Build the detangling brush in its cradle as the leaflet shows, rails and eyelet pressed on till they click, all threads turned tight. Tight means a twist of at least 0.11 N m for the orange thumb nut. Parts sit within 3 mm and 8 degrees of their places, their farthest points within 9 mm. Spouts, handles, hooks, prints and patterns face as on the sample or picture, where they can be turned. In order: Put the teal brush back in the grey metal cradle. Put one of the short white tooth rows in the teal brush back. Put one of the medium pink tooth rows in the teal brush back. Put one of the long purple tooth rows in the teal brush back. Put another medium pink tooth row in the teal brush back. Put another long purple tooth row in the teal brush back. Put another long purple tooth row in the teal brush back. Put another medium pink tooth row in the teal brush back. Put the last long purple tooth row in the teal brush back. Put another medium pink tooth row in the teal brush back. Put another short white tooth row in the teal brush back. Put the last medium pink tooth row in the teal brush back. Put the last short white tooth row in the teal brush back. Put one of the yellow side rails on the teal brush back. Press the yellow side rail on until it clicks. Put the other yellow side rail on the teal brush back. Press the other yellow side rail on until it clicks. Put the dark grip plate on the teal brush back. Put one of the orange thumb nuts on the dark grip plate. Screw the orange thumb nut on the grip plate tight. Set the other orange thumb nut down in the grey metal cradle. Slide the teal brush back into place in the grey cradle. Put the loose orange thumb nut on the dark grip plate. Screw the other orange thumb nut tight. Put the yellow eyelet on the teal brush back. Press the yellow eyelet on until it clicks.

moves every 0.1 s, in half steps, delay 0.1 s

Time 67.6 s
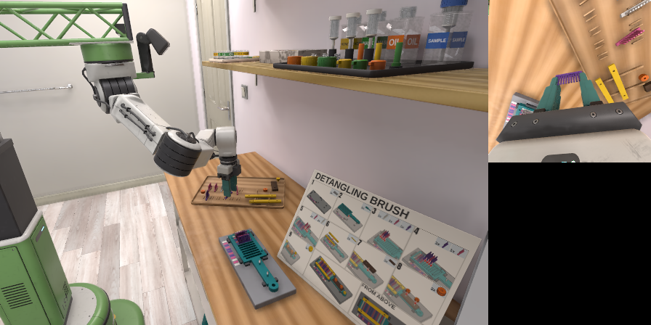C523 R485633490500600500547500588039e460559412

R528500391500536500500e431484444
R524500393499536498500e431484450
R522500391498534499500e434482455
R522500391498534501500
R520500392500534500500
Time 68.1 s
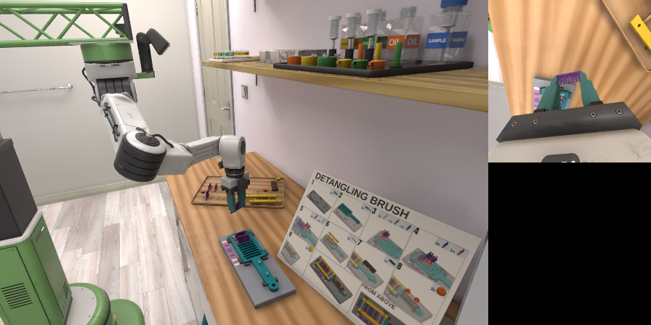C523 R493634459500600500574500567039e439554395

R520500394500534500500
R521498398500534500500e456488480
R521500410500528500500e471486486
R519500425498524499500e478490490
R515506447498518501500
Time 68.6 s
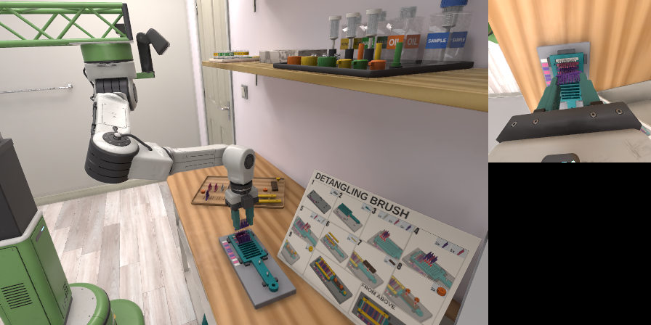C523 R498634434500600500590500544039e428552390

R511514466500512500500
R506526484
R501534496
R500532500
R501522502
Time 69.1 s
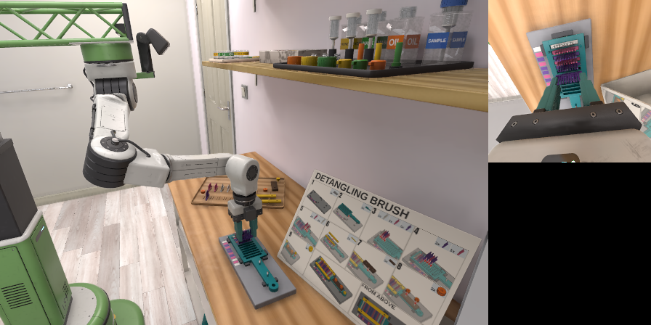C523 R500640430500600500592500539039e427556391

R500510500
hold
hold
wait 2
R501502502500502500500
R499504502500504500500
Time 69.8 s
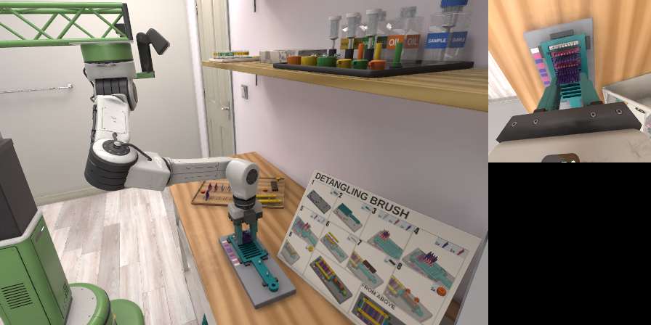C523 R500642430500600500592500539039e427557392

R498510501
R498516501
R500516500
R500510500
R500508500
